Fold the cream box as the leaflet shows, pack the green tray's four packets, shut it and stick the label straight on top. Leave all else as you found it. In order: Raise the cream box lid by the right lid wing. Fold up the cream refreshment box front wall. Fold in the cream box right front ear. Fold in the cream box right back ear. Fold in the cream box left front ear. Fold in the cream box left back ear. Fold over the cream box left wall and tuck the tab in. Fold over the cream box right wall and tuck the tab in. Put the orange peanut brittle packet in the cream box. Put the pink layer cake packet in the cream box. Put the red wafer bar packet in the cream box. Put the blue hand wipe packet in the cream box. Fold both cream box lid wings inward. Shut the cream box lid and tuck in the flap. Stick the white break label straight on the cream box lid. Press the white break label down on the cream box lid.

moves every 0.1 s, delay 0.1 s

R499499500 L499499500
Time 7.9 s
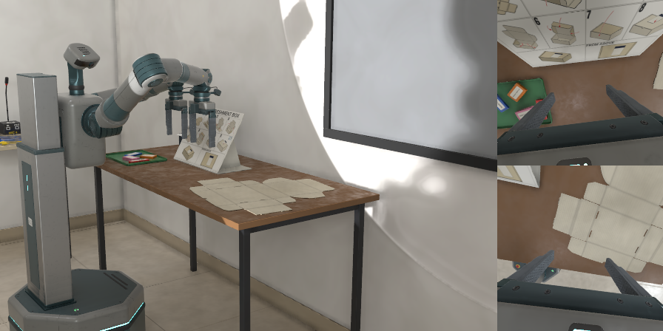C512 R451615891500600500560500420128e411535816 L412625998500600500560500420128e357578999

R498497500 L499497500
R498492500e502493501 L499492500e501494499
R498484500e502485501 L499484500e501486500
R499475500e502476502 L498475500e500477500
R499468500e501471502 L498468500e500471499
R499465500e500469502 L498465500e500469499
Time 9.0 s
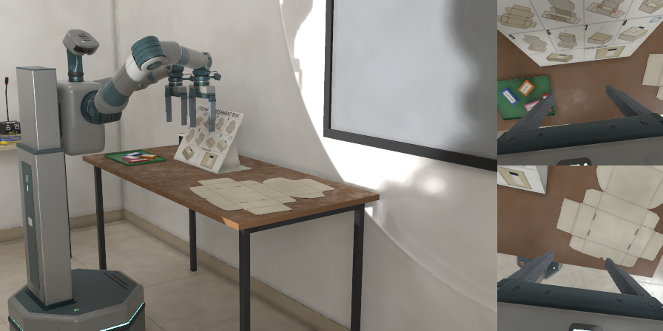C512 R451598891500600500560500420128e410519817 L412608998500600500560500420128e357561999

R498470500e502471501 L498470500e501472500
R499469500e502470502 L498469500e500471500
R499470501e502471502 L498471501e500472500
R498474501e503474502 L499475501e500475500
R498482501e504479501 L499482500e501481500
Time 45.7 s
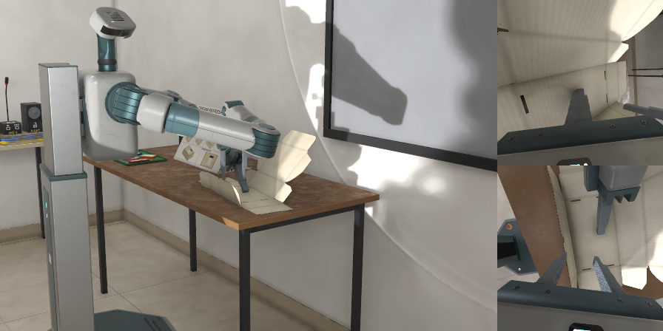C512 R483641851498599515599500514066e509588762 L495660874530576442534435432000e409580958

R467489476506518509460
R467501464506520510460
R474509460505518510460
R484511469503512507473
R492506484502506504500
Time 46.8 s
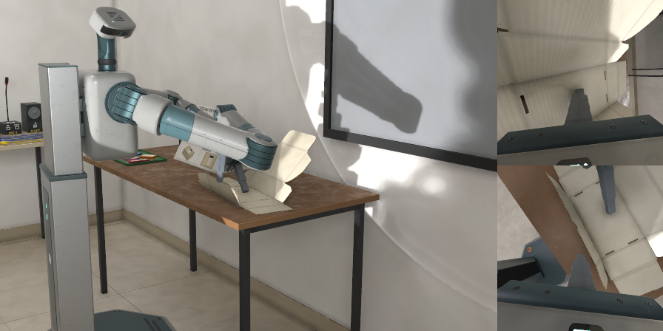C512 R471640837490596525598514484000e505594743 L495660874530576442534435432000e409580958

hold
R500500500
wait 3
R505506491501503502500
R511512483502505504500
R516518475502507505500
R518519473503507506500
R519520473502507505500
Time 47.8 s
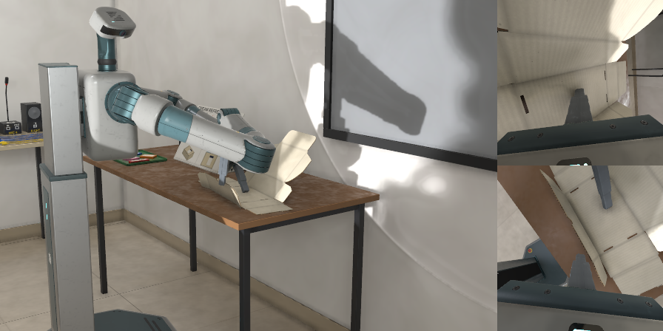C512 R473643833488595527596518481000e503595735 L495660874530576442534435432000e409580958

R519520474502507504500
R519521475501506503500
R522520476500507503500
R530519480498510504500
R537517487497514506500
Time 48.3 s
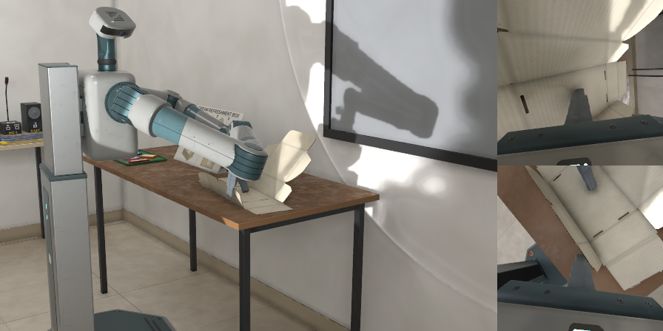C512 R481651823484594531593524472000e497596718 L495660874530576443534435432000e409580958

R538509500496514507500
R534500513497512506500
R530493522497509505500
R526490526497508504500
R517491531497507503500
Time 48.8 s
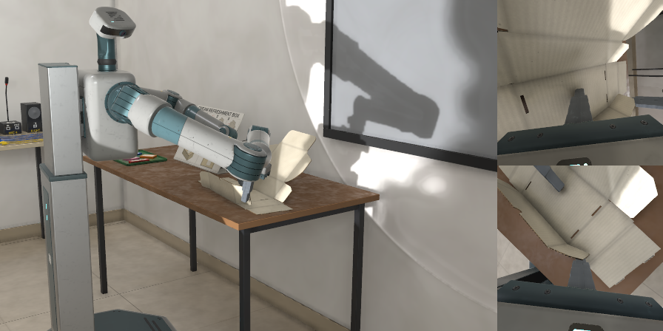C512 R495655823481594529585531456000e497596719 L495660874530576443534435432000e409580958

R508492536498507503500
R500494540498507503500
R495495542498508504500e512501544
R480499543497510505500e509505545
R465504542496512506500
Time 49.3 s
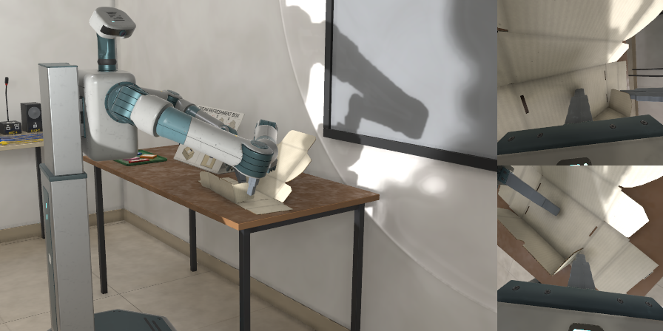C512 R499652837479594528578533447000e502597735 L495660874530576443534435432000e409580958

R456508531495513507500
R456510518495514507500
R468509505494514507500
R482502499495514507500
R497481497498512502500
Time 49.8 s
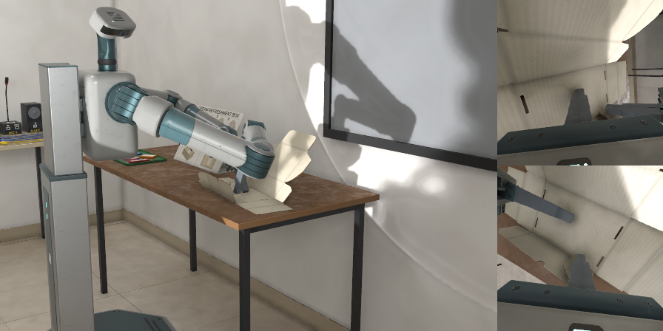C512 R485655849475593525564535432000e503602747 L495660874530576442534435432000e409580958

R508459496502511497500
R518445494505509493500
R527445491505509491500
R541459489506509490500
R554476487506509490500
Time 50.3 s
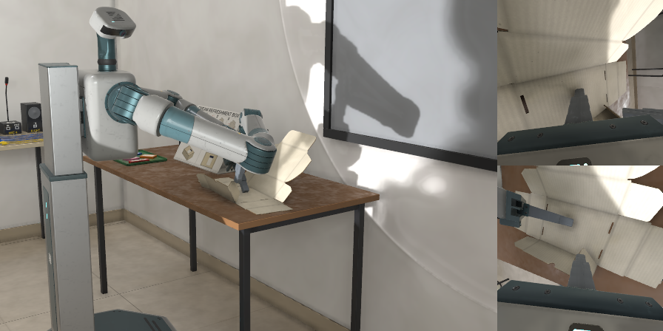C512 R488641847482594530554535423000e505596744 L495660874530576442534435432000e409580958

R562490485506509490500
R567497484506509490500
R568502484506509489500
R568506486506509489500
R568511491506509489500e495502485
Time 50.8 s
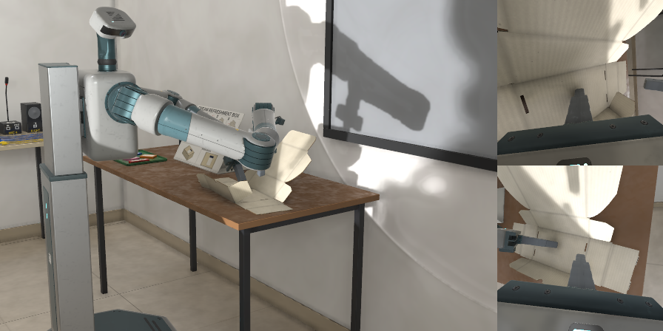C512 R512636842499592539549534420000e504591733 L495660874530576442534435432000e409580958

R567516496506509489500
R566520500506509489500
R563521501505509489500
R545516501504507492500
R525509501
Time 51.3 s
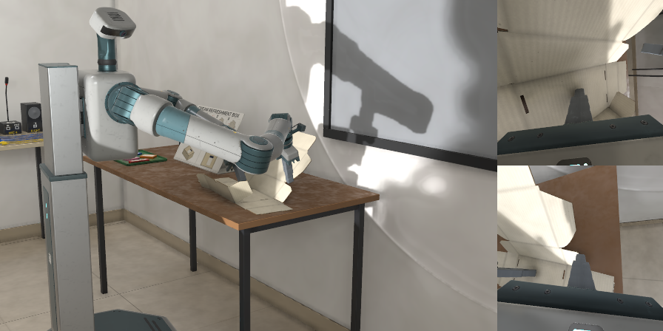C512 R539642840517588545544534417000e502594729 L495660874530576442534435432000e409580958

hold
hold
hold
R499499500
hold
hold
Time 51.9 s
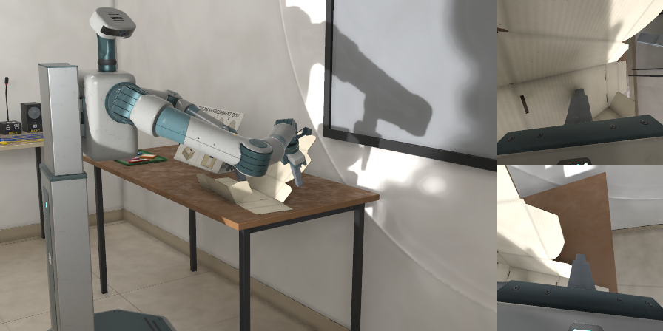C512 R546644840523586546542534416000e501595729 L495660874530576442534435432000e409580958

R499499500
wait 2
R502517505
R503534509
R489540506499500500500
R473530500499500500500
R458508496e494505489
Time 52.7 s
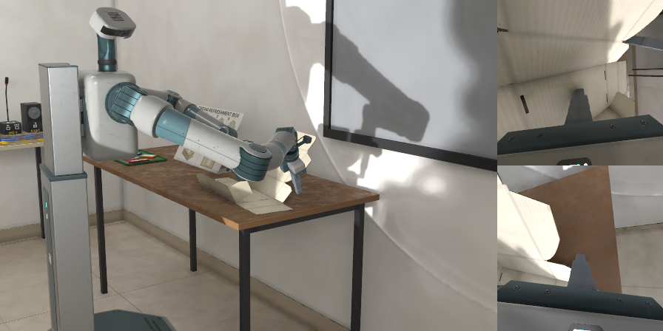C512 R545654842522586546542534416000e501599731 L495660874530576442534435432000e409580958

R453487495499500501500
R446478497
R446476501498498502500
R453479511
R463481518499499501500
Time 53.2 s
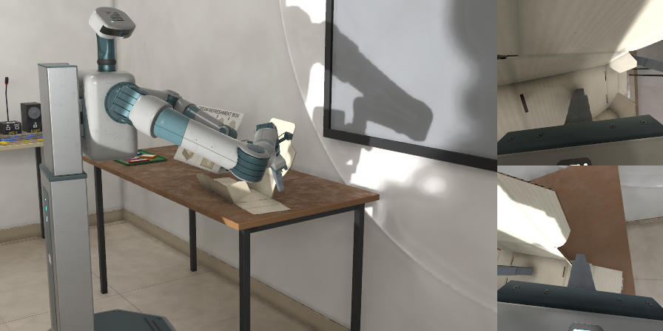C512 R527648840522587545542533415000e499599727 L494660874529576443534435432000e409580958

R467486525
R470491531499499502500
R476501542
R484511553498499502500
R496521552
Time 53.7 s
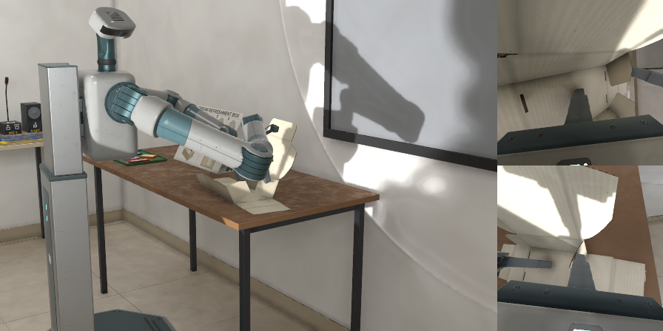C512 R515644852520588544542532415000e502600737 L494660874529576442534435432000e409580958

R506525542498499501500
R509521524498499501500e500506526
R505513509e500502512
R495500496499500498500e501498500
R486490487499501494500
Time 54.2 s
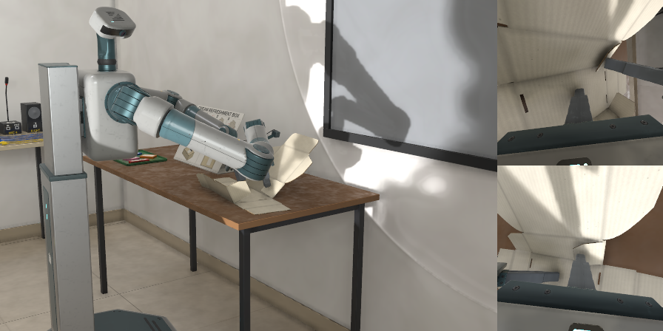C512 R516652865518589541543531415000e503604753 L494660874529576442534435432000e409580958

R480483481498502492500
R477479479498502490525
R479474480499503487500
R482468481500503482540
R484466479501503479540
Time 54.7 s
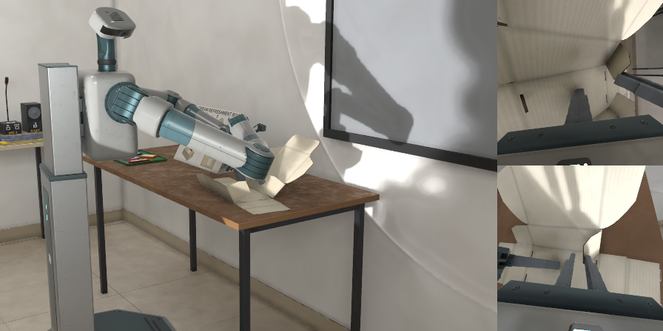C512 R508645858531587539544523413040e503603750 L494660874529576442534435432000e409580958

R485468476502503478521
R486480469502503477500
R489494465502503477500e493510485
R491513470502503477500e488521485
R494527478502503477500
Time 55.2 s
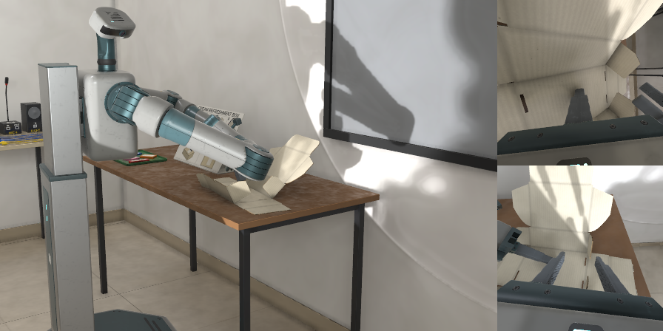C512 R503636847558572539546511412076e503603748 L494660874529576442534435432000e409580958

R496537488502503477500
R498541494502502478500
R498539498501501484500e482531499
R499534499e486521499
R501524501e493510499
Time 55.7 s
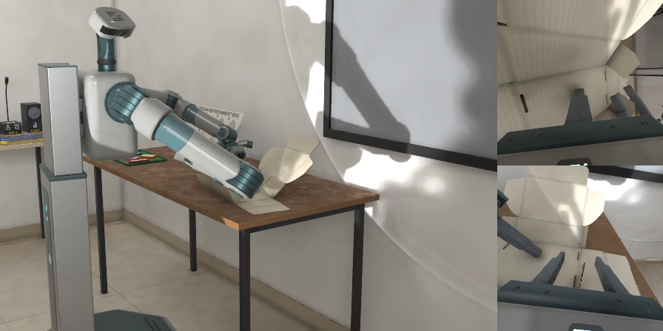C512 R502651843576552539545500411076e495617745 L494660874529576442534435432000e409580958

R504514502e497503499
R508508504500500501500e501498500
R510507504499500503500e503496501
R512507505498500505500e505493501
R511506505496500508500e507490503
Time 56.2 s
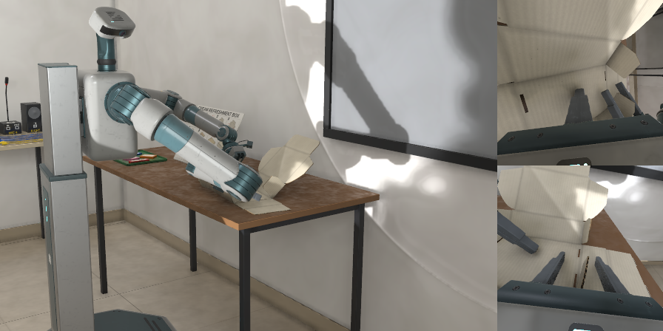C512 R504657844577552538545500410076e493619745 L494660874529576442534435432000e409580958

R511506505496500509500e508488503
R510506504496500508500
R506508503497500506500
R503509501
R501508500
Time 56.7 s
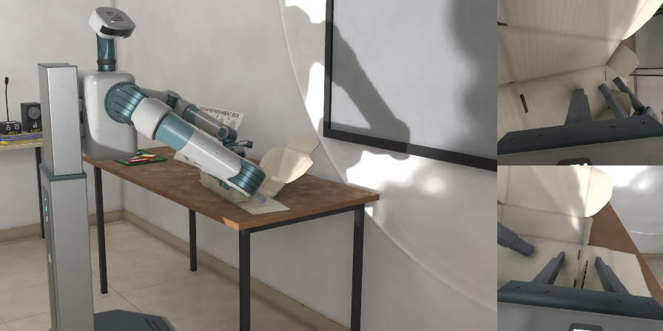C512 R508659846571561535544500410076e496615746 L494660874529576442534435432000e409580958

R500507499
hold
hold
L490489505504505500500
L480472512507509499500e490474511
L467458519510513497500e480462518
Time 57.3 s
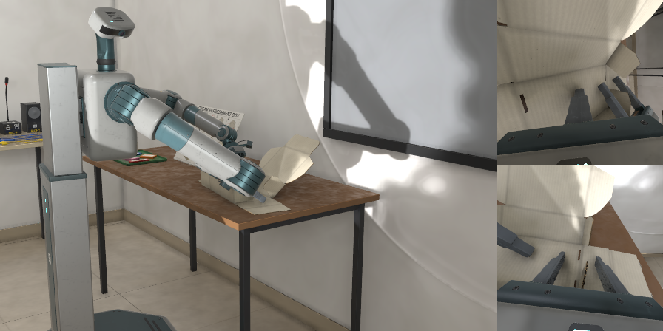C512 R508659846571561535544500410076e496615746 L494659874529576443533436431000e409580958

L460451521510514496500e474458520
L454452521510514496500
L451456520510514497500
L447461516511515497500
R499507499499500501500 L442469509511515497500
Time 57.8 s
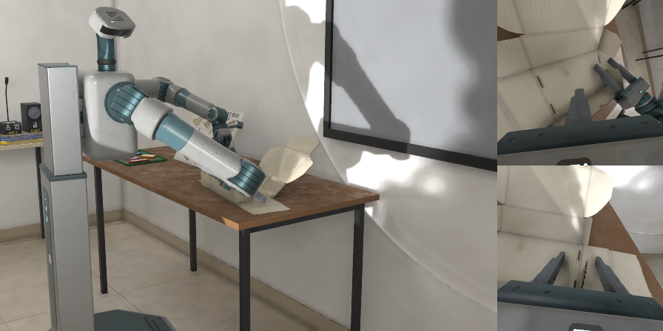C512 R508659846571561535544500410076e496615746 L479642882524582449517444419000e398565966

L438483500511515497500
L438498493510515497500e478489507
L449520492510514497500
L463539498510514497500
L474550511510514497500
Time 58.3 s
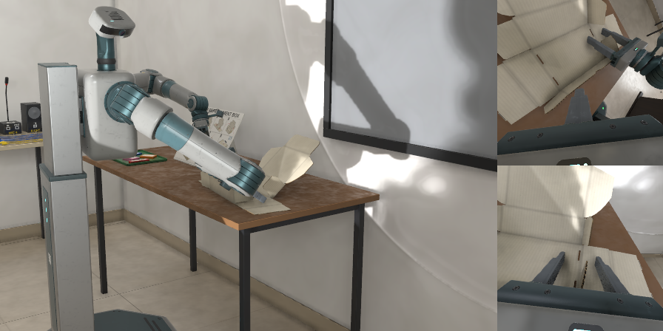C512 R508659846571561535545500410076e496615746 L456637883519588457497457410000e386558971

L480550525510515497500
L479539539510514497500e478510506
L479527549510514497500e470500508
L497515548508512498500
L519506541504511499500
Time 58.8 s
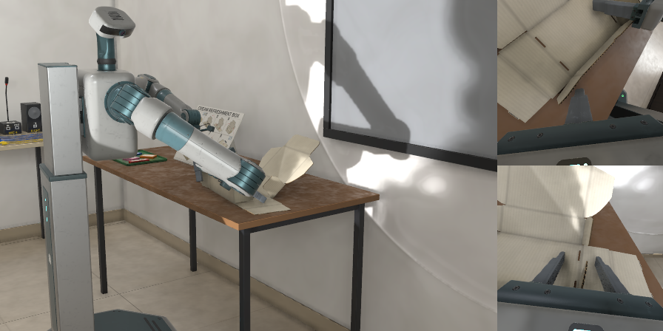C512 R508659846571561536545500411076e496615746 L446654893515593466477470407000e380564973

L535501527502509500500
L540498516501507501500
L540496508500505501500
L540495502500504500500
L544496487500505500500e546499483
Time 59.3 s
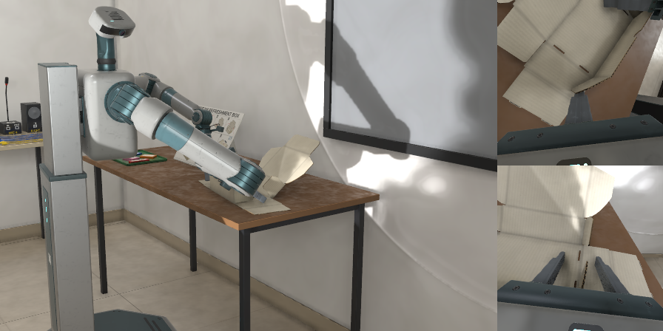C512 R508659846571561535545500410076e496615746 L457656904511594467466473410000e384562971

L547497471500507500500e556501477
L538498460500507500500e554501476
L523500457500506500500e541504480
L509501457500505500500e532503483
L501501459499505499500e526502485
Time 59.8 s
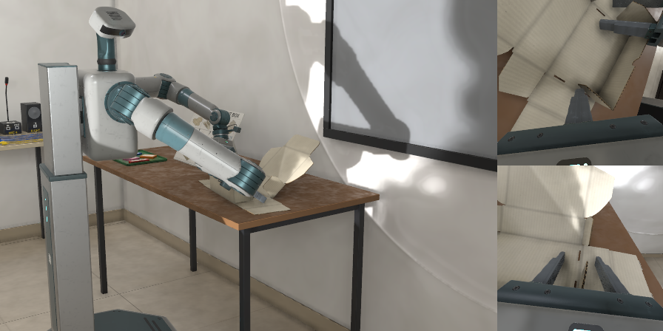C512 R508659846571561535544500410076e496615746 L473655895507594466458472413000e403562964

L493502462499506500500e519503489
L487503468499507500500e513504492
L486503478498508500500
L490499488498507500500
L495483498498499499500
